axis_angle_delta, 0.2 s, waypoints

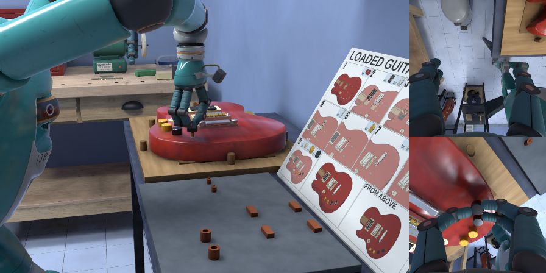R 473 -63 931, 0 -1 -100, -62 -78 1, 15, tips 0 -18 130, 12 14 131, -12 14 131. L 341 417 1026, 1 0 -100, 0 -100 0, 126, tips 0 75 145, 12 -74 147, -12 -74 147. Base. Camera 366 -1059 1209, 13 95 -29, 99 -13 0

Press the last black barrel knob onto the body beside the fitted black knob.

right position: 0.0 0.0 -0.2; gripper: 0.0; thumb: 0.0 1.1 -0.6; index: 0.0 -0.9 -0.4; middle: 0.0 -0.9 -0.4
left position: 0.0 0.0 0.0
base: 0.0 0.0 0.0
